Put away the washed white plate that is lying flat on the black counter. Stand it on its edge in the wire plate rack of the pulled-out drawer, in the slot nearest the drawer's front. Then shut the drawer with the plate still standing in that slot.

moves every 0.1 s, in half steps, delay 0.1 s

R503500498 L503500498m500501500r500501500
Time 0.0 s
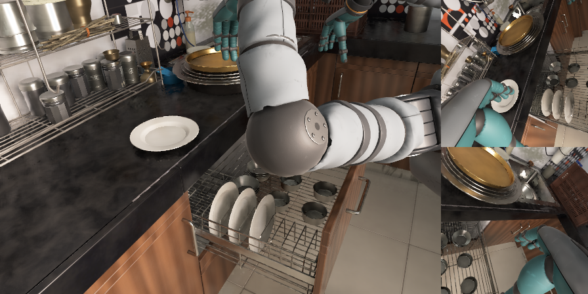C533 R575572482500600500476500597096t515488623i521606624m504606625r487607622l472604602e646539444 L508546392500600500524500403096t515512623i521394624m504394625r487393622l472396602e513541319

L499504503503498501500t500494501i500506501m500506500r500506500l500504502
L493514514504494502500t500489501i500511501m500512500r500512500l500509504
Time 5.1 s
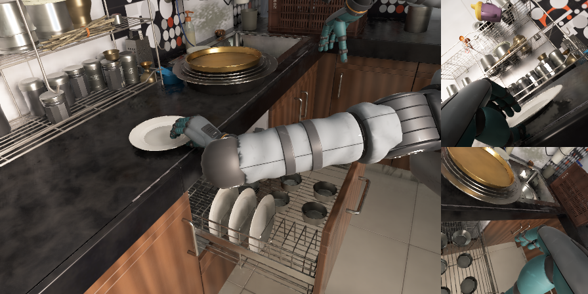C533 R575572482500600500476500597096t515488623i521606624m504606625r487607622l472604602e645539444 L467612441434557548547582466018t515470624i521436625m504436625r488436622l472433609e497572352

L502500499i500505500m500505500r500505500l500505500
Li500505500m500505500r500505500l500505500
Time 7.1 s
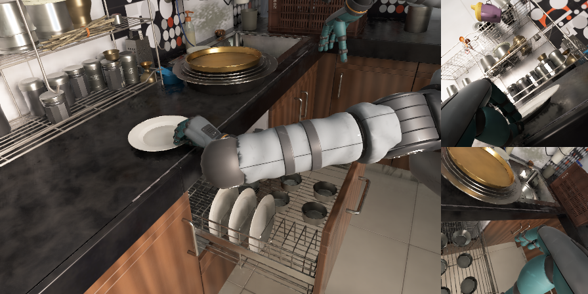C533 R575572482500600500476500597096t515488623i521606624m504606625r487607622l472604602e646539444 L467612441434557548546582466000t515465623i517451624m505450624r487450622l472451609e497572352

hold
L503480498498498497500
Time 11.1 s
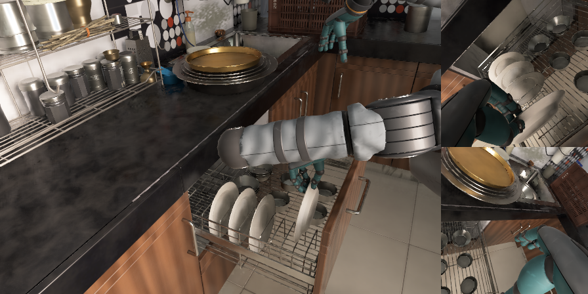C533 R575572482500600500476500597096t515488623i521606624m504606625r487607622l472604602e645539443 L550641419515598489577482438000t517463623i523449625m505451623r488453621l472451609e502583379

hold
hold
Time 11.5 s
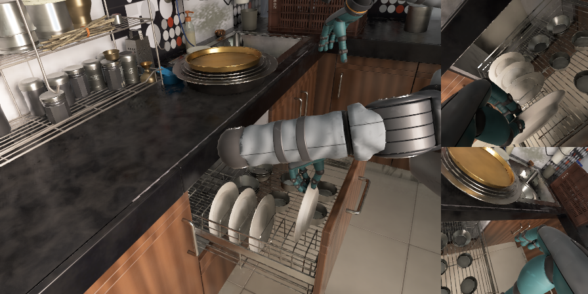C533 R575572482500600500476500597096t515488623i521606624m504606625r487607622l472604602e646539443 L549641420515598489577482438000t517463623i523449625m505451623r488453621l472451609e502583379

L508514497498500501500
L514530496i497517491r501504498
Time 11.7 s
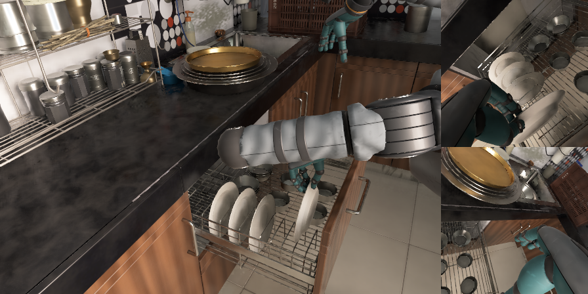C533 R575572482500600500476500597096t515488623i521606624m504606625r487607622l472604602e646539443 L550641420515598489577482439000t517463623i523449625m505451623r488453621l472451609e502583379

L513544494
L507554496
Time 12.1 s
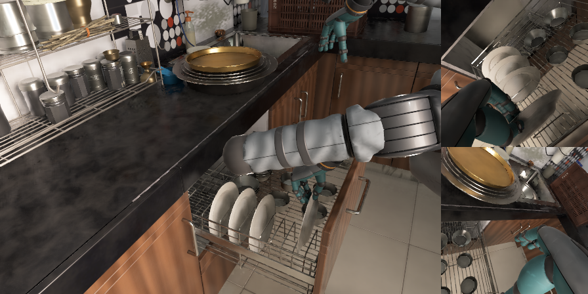C533 R575572482500600500476500597096t515488623i521606624m504606625r487607622l472604602e646539443 L552652419515598488577481439000t515463623i519449625m505451623r488454620l472451609e504588380

L502554496495496492500
L502550496494496490500e503506498
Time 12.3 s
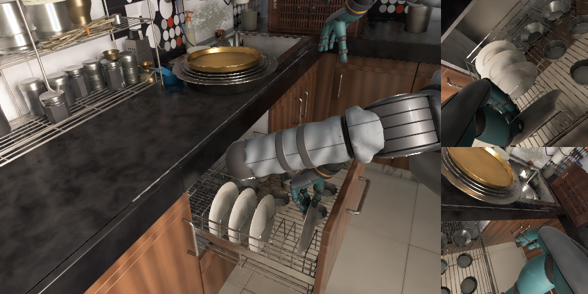C533 R575572482500600500476500597096t515488623i521606624m504606625r487607622l472604602e646539443 L552659419517598486577478440000t515463623i520449625m505451623r488454621l472451609e505590379

L502548499491496489500
L502548499491496489500
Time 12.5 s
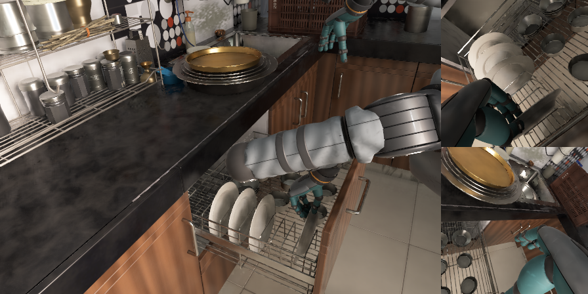C533 R575572482500600500476500597096t515488623i521606624m504606625r487607622l472604602e646539443 L552664418521596483577473442000t515464623i521450625m504451623r488453621l472451609e506591379

L502540499495496492500
L503530498497496495500
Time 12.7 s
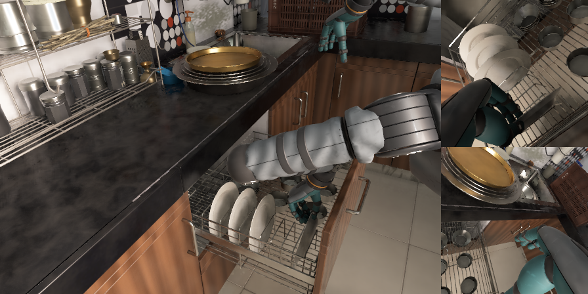C533 R575572482500600500476500597096t515488623i521606624m504606625r487607622l472604602e646539444 L552670418526595480576468444000t515464624i521450625m504451623r488453621l472451609e506592379

L503522498t500476490i498516492r500502499
L502516499t499482493i498512494m500503499
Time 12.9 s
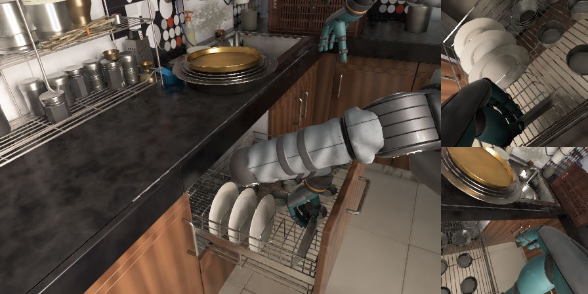C533 R575572482500600500476500597096t515488623i521606624m504606625r487607622l472604602e646539444 L552673418527594480577466445000t515465624i521451624m504451623r488453621l472451609e507594379

L502508499t500494498i499504498m500501499r500501500
L502504496t500501500i501499500m500499500r500499500
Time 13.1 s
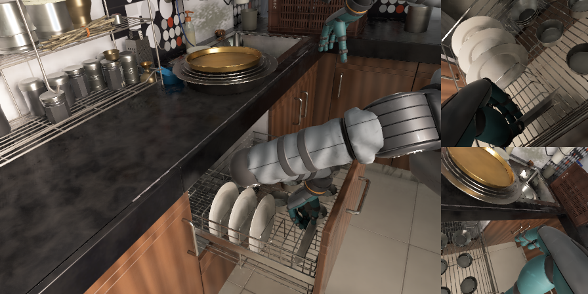C533 R575572482500600500476500597096t515488623i521606624m504606625r487607622l472604602e646539444 L552674419527594480576466445000t515465624i519451624m504451623r488453621l472451609e507595379

Lt501501500i503498500m500498500l500498500
Lt500501500i501498500m500497500r500498500l500497500
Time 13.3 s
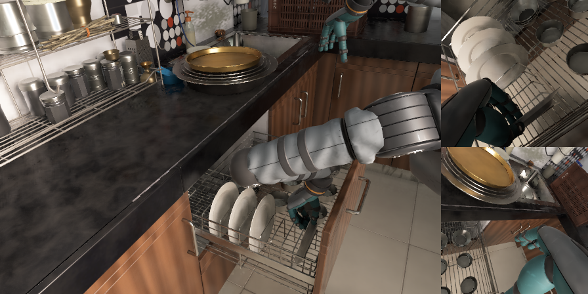C533 R575572482500600500476500597096t515488623i521606624m504606625r487607622l472604602e646539444 L552674419527594480576466445001t515466624i520450624m504450623r488452621l472451609e507595379

Lt500502500i501497500m500497500r500497500l500496500
Lt500505500i500492501m500492501r500493501l500495500
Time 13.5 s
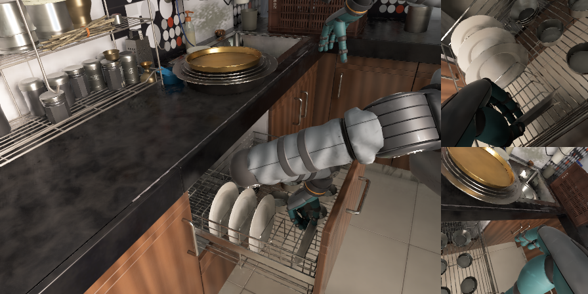C533 R575572482500600500476500597096t515488623i521606624m504606625r487607622l472604602e646539444 L552675418527594480576466445003t515467624i521448624m504449623r488451621l473449609e507595379

Lt500509500i500487500m500488501r500482501l500484500
Lt500506501i500487501m500488502r500487500l500485500
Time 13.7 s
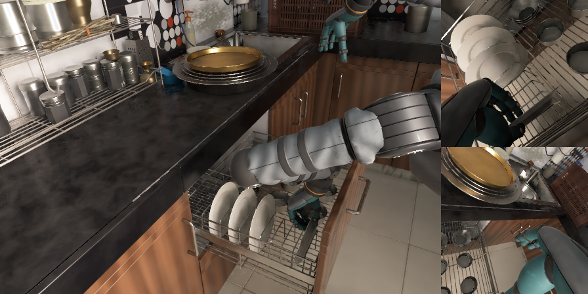C533 R575572482500600500476500597096t515488623i521606624m504606625r487607622l472604602e646539444 L552675418527594480576466445010t515470624i521444625m504445624r488447622l473446609e507595379

Lt500502500m500491501r500493499
Lr500496500l500495500
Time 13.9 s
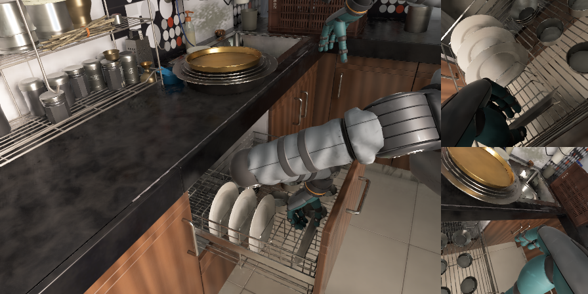C533 R575572482500600500476500597096t515488623i521606624m504606625r487607622l472604602e646539444 L552675418527594480577466445023t515474624i521435625m504436625r488436622l472434610e507595379

Lt500499500
hold
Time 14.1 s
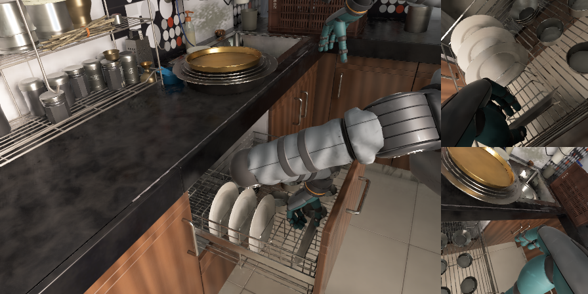C533 R575572482500600500476500597096t515488623i521606624m504606625r487607622l472604602e646539444 L552675418527594480577466445025t515473624i522433625m504434625r488435621l472432609e507595379

hold
L500480500
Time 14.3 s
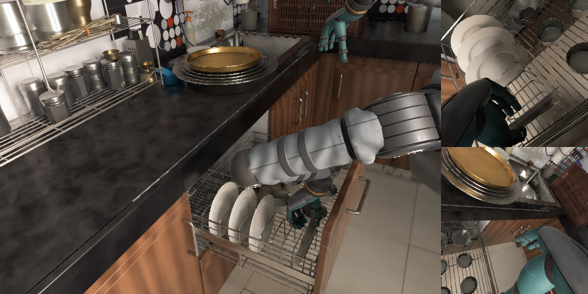C533 R575572482500600500476500597096t515488623i521606624m504606625r487607622l472604602e646539444 L552675418527594480577466445025t515474624i522433626m504433625r488433622l472431610e507595379

L500458500r500499500l500499500
L502436499
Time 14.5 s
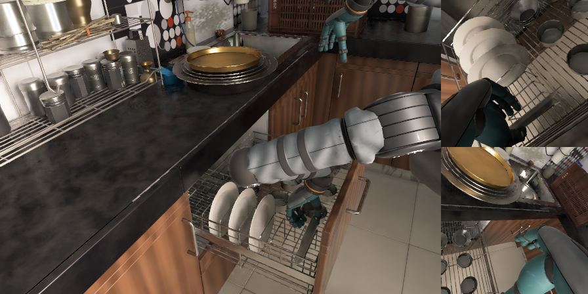C533 R575572482500600500476500597096t515488623i521606624m504606625r487607622l472604602e646539444 L552672418527594480577466445025t515473624i522433626m504433625r488433622l472431610e507594379

L503416501501500497500
L504402502501498497500e483456504
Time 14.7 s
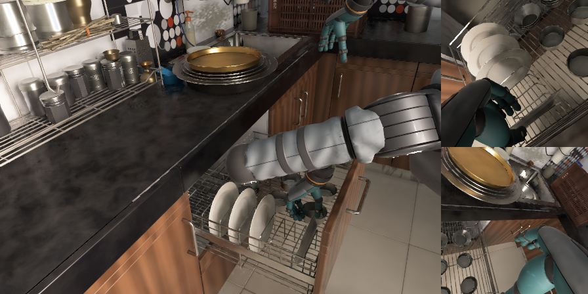C533 R575572482500600500476500597096t515488623i521606624m504606625r487607622l472604602e646539444 L552664418527594480577466445025t515473624i522433626m504433625r488432622l472431610e505592378

L508396505498494497500t500499500i499501500m500499501r500501500l500501500
L514392507495492496500m500501501
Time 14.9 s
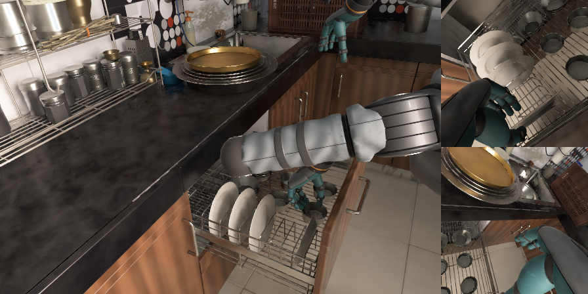C533 R575572482500600500476500597096t515488623i521606624m504606625r487607622l472604602e646539444 L552653419529594481577465446025t515473624i522433626m504433625r488432622l472430610e503587378

L526394507495492496500m500499500
L553414504497494495500m500501500
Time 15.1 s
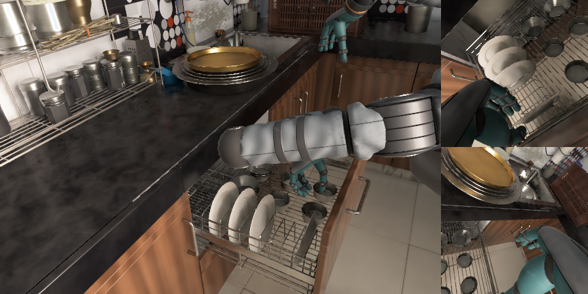C533 R575572482500600500476500597096t515488623i521606624m504606625r487607622l472604602e646539444 L554641420531593480578463449024t515473624i521434626m504433626r488433622l472431610e502583380

L582438502497494495500e536488586
L603468501497496495500e555484605
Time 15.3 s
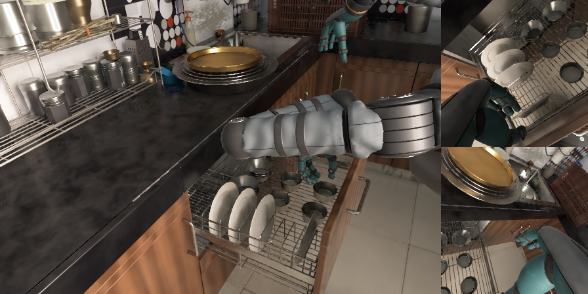C533 R575572482500600500476500597096t515488623i521606624m504606625r487607622l472604602e646539444 L561632420533592480579461452024t515473624i521434626m504433625r488433622l472431610e504581385

L610490498497500495500e572496601
L612498497497500495500
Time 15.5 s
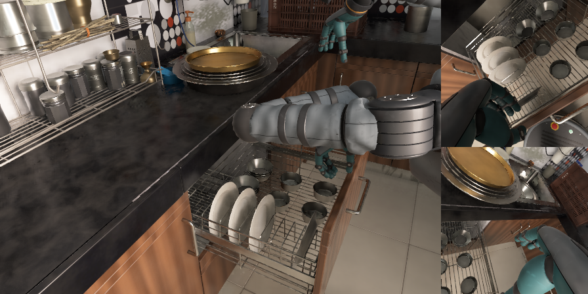C533 R575572482500600500476500597096t515488623i521606624m504606625r487607622l472604602e646539444 L572630420535592480578460453024t515473624i521434625m504434626r488433622l472431610e510579397

L612502497497500495500
L609514496497500495500
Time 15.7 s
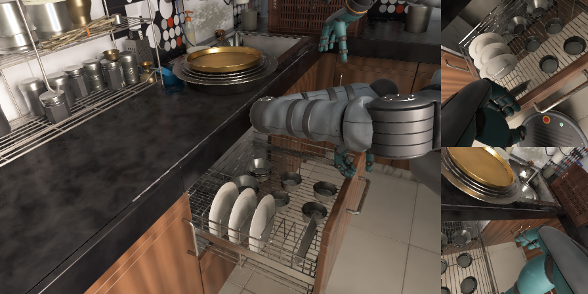C533 R575572482500600500476500597096t515488623i521606624m504606625r487607622l472604602e645539443 L585630420536591479578458453024t515473624i521434625m504434626r488433622l472431610e520581407

L599532496497500495500
L564564497
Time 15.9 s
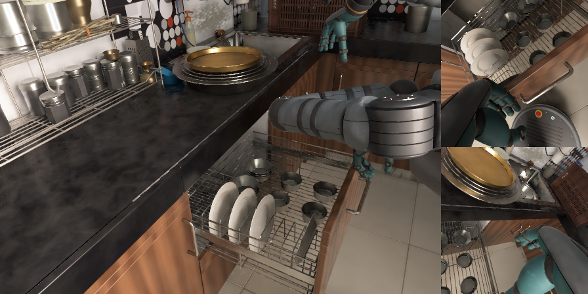C533 R575572482500600500476500597096t515488623i521606624m504606625r487607622l472604602e645539443 L597632420538590477577456454024t515473624i521434625m504434626r488433622l472431610e531584414

L529592498e520542490
L506602498e501540480
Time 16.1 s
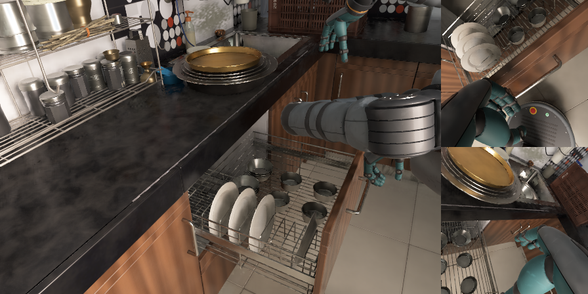C533 R575572482500600500476500597096t515488623i521606624m504606625r487607622l472604602e645539443 L603640419538589476577455454023t515473624i521434625m504434626r488433622l472431610e538589416

L494596502e493536478
L480564510e484518482
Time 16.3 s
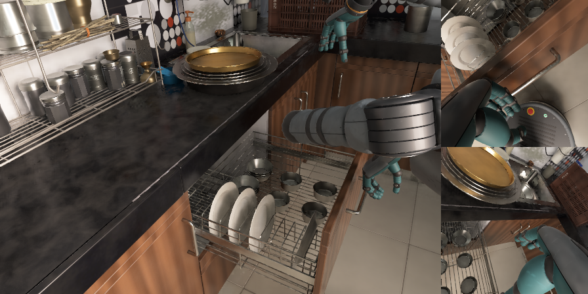C533 R575572482500600500476500597096t515488623i521606624m504606625r487607622l472604602e645539443 L603652420538589476577455454023t515473624i521434625m504434626r488433622l472431610e539593414

L465530520504500502500
L449510528506500510500
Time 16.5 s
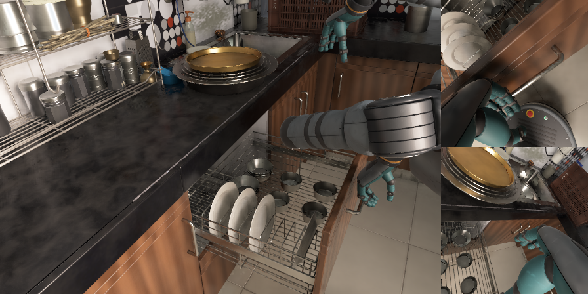C533 R575572482500600500476500597096t515488623i521606624m504606625r487607622l472604602e646539443 L600657421538589477577455454023t515473624i521434625m504434626r488433622l472431610e537596412

L436504537511500517500
L419500547513498520500
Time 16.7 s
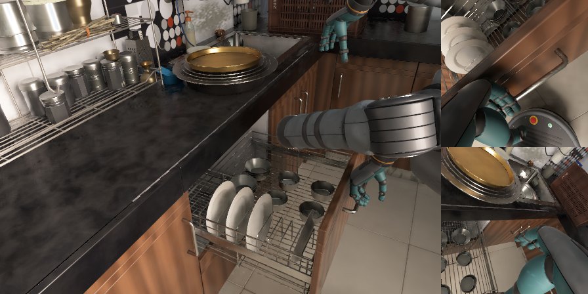C533 R575572482500600500476500597096t515488623i521606624m504606625r487607622l472604602e646539443 L595659424534592479578460452023t515473624i521434625m504434626r488433622l472431610e535595411

L410498553514500522500
L408500552516500525500m499500500e469470496
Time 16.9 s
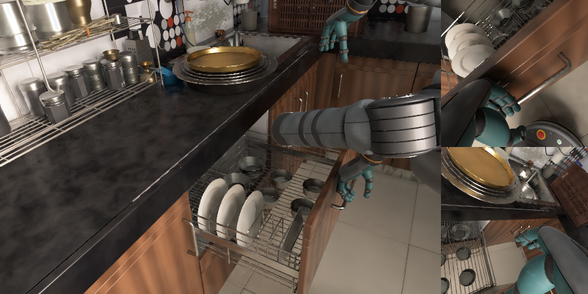C533 R575572482500600500476500597096t515488623i521606624m504606625r487607622l472604602e646539443 L586659430527595484581469451023t515473624i521434625m504434626r488433622l472431610e532593410

L408500552516498525500
L410500553515498526500
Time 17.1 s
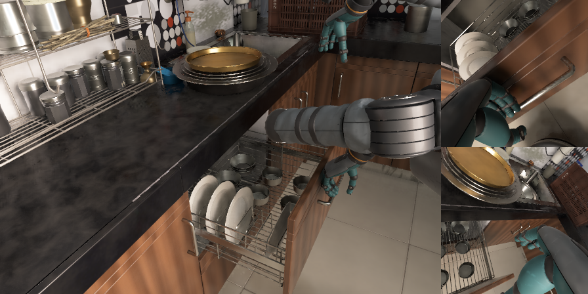C533 R575572482500600500476500597096t515488623i521606624m504606625r487607622l472604602e645539443 L576660436518598490584479449022t515473624i521434625m504437625r488433622l472431610e528590410

L409500554515500526500m500496500
L409500554515500524500m500495500
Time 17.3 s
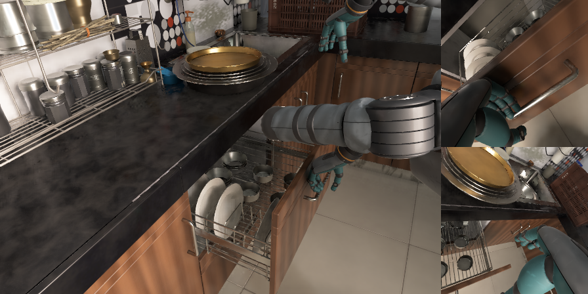C533 R575572482500600500476500597096t515488623i521606624m504606625r487607622l472604602e645539443 L567660442509599495585490449021t515473624i521434625m504438625r488433622l472431610e526588409

L408502552515500524500m500494501e484482494
L409502554514500522500m500493501e488484496
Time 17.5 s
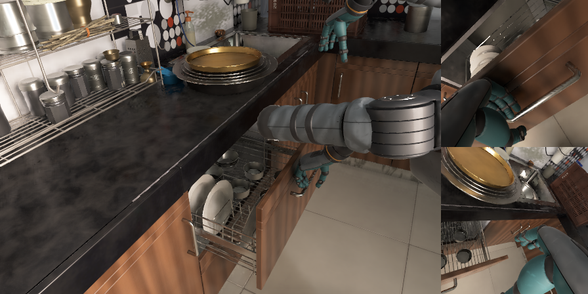C533 R575572482500600500476500597096t515488623i521606624m504606625r487607622l472604602e645539443 L557661447501600500586499448021t515473624i521434625m504438624r488433622l472431610e524586408

L409500554513498520500m500493502e487488494
L409500554513498520500m500493501e490492495
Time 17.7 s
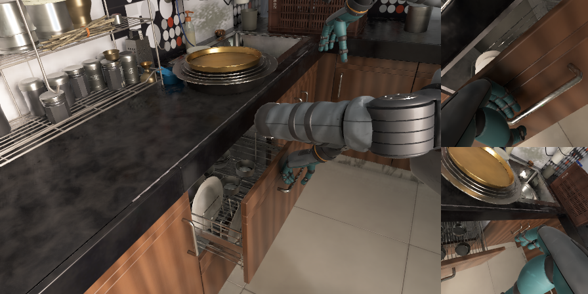C533 R575572482500600500476500597096t515488623i521606624m504606625r487607622l472604602e646539444 L547662453493600504585508448022t515473624i521434625m504437624r488433622l472431610e522585407

L410500553513500520500m500493501e492494495
L410502553512500519500m500493501e498502497
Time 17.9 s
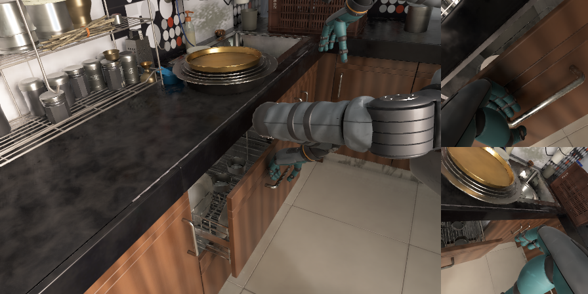C533 R575572482500600500476500597096t515488623i521606624m504606625r487607622l472604602e646539443 L537663459486599509584517449023t515473624i521434625m504435625r488433622l472431610e521584407

L409502551512500519500e503506501
L414500548511500517500e504504502
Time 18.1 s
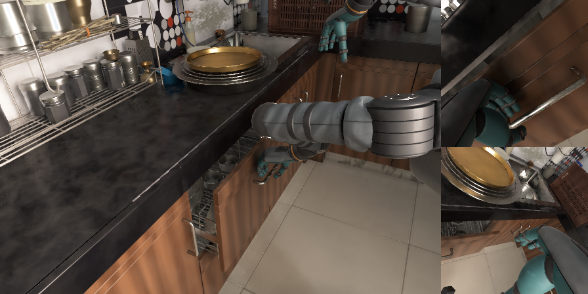C533 R575572482500600500476500597096t515488623i521606624m504606625r487607622l472604602e646539443 L528664465479597513583524450023t515473624i521434625m504434625r488433622l472431610e521584406

L424500544509500513500
L443498534506500510500
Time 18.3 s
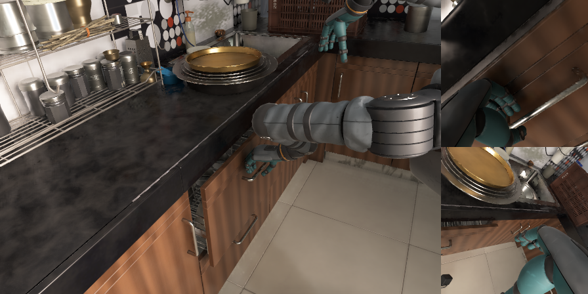C533 R575572482500600500476500597096t515488623i521606624m504606625r487607622l472604602e646539444 L518664470474595516581531451024t515473624i521434625m504433625r488433622l472431610e521585406

L462496522
L475496513m500499500
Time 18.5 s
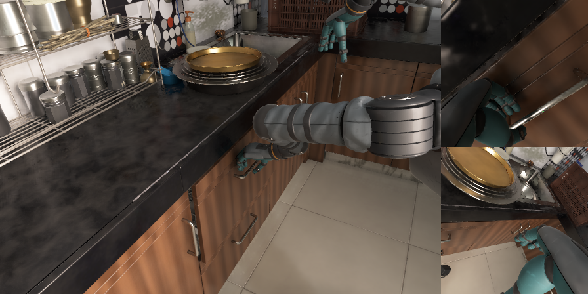C533 R575572482500600500476500597096t515488623i521606624m504606625r487607622l472604602e646539443 L513664474471594518580534451025t515473624i521434625m504431626r488433622l472431610e522585407

L479496511
L479496511m501500500
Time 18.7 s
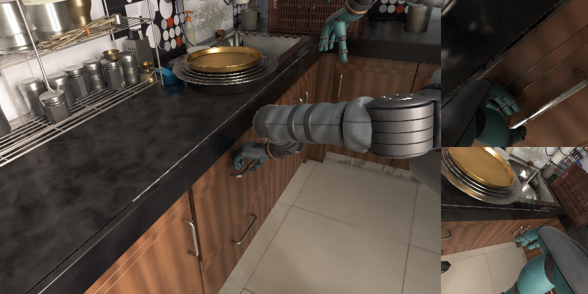C533 R575572482500600500476500597096t515488623i521606624m504606625r487607622l472604602e646539443 L510664475471594518580534451024t515473624i521434625m504432626r488433622l472431610e522585407

L480498510m500499500
L489498505
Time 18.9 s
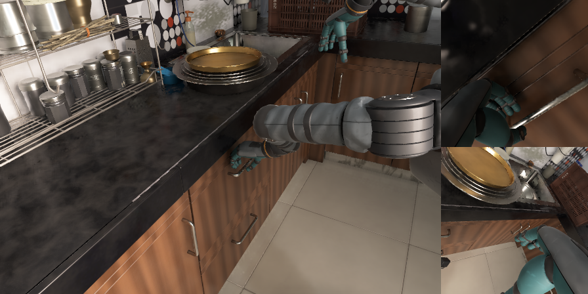C533 R575572482500600500476500597096t515488623i521606624m504606625r487607622l472604602e646539443 L507664477470594518580535451024t515473624i521434625m504432626r488433622l472431610e522586407

Lm500499500
hold
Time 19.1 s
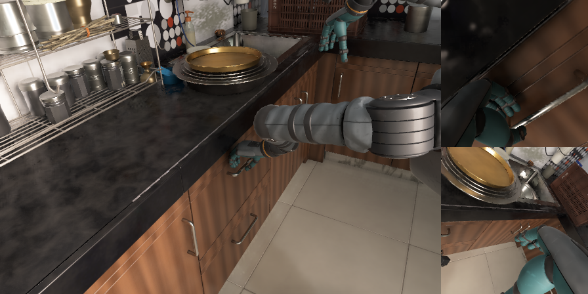C533 R575572482500600500476500597096t515488623i521606624m504606625r487607622l472604602e646539443 L507664477470594518580535451023t515473624i521434625m504434625r488433622l472431610e522586407

hold
L511498491t500502500i500497500m500495501r500498500l500498500
L525494484m500494501
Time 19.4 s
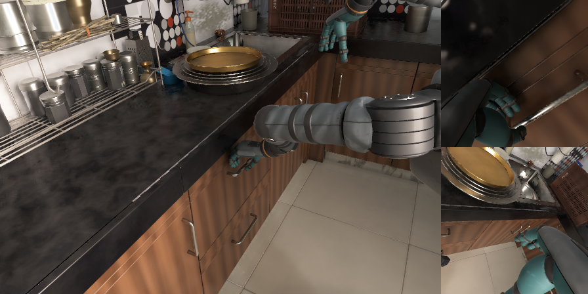C533 R575572482500600500476500597096t515488623i521606624m504606625r487607622l472604602e646539443 L507664477470594518580535452023t515473624i521434625m504435625r488433622l472431610e522586407

L547490472t500508500i500492500m500491500r500492500l500492500
L560488464t500502500i500498500m500499500r500498500l500498500e500492504
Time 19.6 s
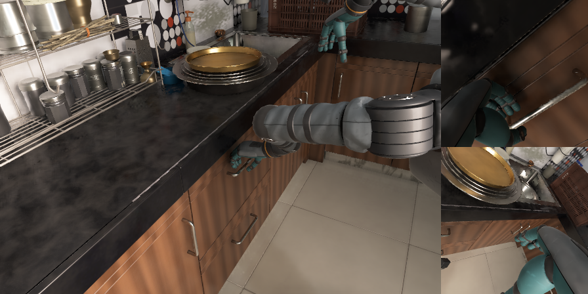C533 R574572482500600500476500597096t515488623i521606624m504606625r487607622l472604602e645539444 L509663476470594518580535452027t515474624i521432625m504431626r488432622l472430610e521585406

L565486461t500507500i500494500m500496500r500494500l500494500
L564488463t500502500i500499500m500500499r500498500l500498500
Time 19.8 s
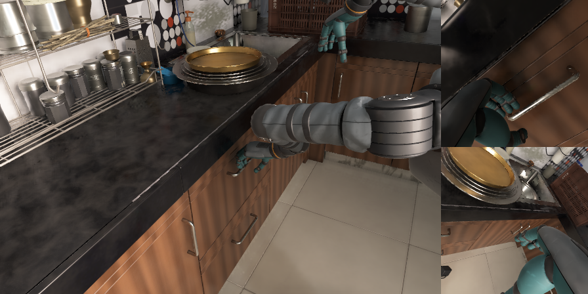C533 R574572482500600500476500597096t515488623i521606624m504606625r487607622l472604602e646539444 L515662472471594518580535451035t515478625i521428626m504427626r488428622l472426610e521584406

L552492469t500508500i500493500m500493500r500493500l500492500
L536494479t500511500i500489500m500489500r500489500l501492500
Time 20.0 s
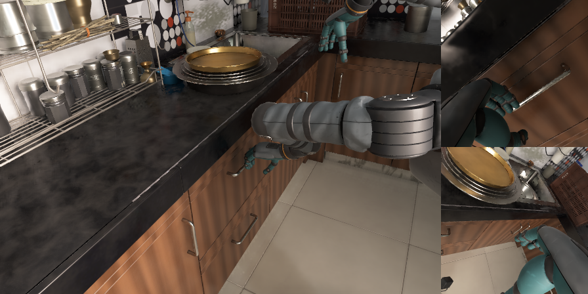C533 R575572482500600500476500597096t515488623i521606624m504606625r487607622l472604602e646539443 L522661468470594518580535451038t515480625i521426626m504426626r488426622l472424610e521584407

L519496488t500516500i500484500m500484500r500484500l501488499
L507498496t500513500l501490499
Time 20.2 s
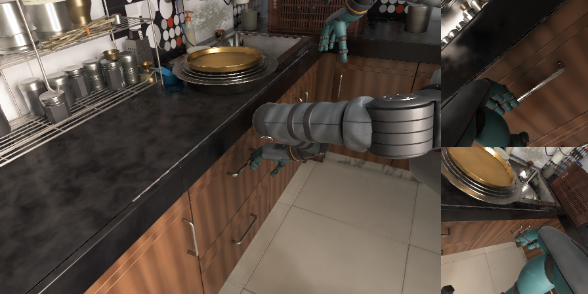C533 R575572482500600500476500597096t515488623i521606624m504606625r487607622l472604602e646539443 L526660466471594518580535451047t515484625i521422626m504422626r488422622l472419610e521585407

hold
hold
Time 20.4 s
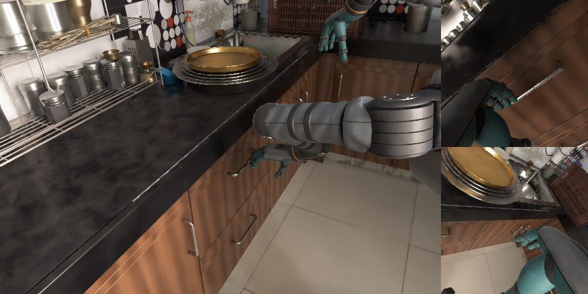C533 R575572482500600500476500597096t515488623i521606624m504606625r487607622l472604602e646539443 L527660465471594518580534451067t515494625i521412626m504412625r488411622l473412609e521585407

Lm500499500l500498499
hold
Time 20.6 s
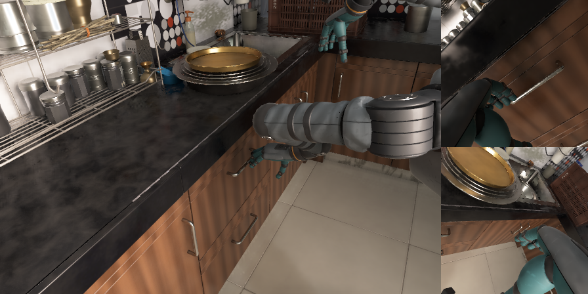C533 R575572482500600500476500597096t515488623i521606624m504606625r487607622l472604602e646539443 L527660465471594518580534451072t515497625i521410626m504410625r488409622l473409609e522585407

hold
Ll499497499
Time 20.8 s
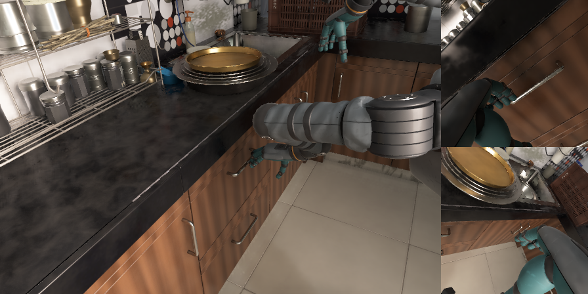C533 R575572482500600500476500597096t515488623i521606624m504606625r487607622l472604602e646539443 L527660465471594518580534451073t515497625i521410626m504409625r488409622l473411609e522585407

hold
hold
hold
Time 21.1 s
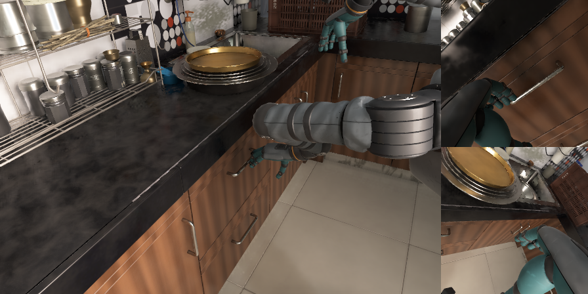C533 R575572482500600500476500597096t515488623i521606624m504606625r487607622l472604602e646539443 L527660465471594518580534451073t515497625i521410626m504409625r488409622l473409609e522585407

hold
hold
